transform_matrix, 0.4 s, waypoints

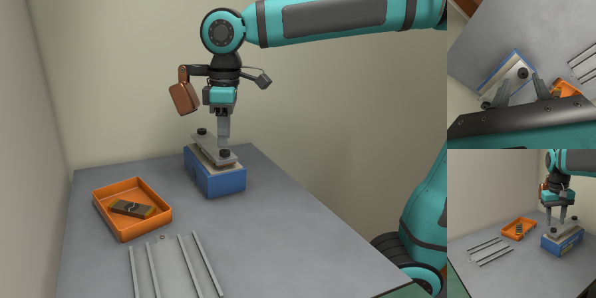R 514 -9 146, 0 0 -100, -1 100 0, 44. Camera 436 609 402, 12 -90 -42, -99 -13 0
matrix: -1.000 -0.005 0.001 0.514 -0.005 1.000 -0.005 -0.009 -0.001 -0.005 -1.000 0.146; gripper: 0.044

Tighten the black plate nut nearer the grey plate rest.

matrix: -1.000 -0.017 -0.001 0.510 -0.017 1.000 0.001 -0.005 0.001 0.001 -1.000 0.142
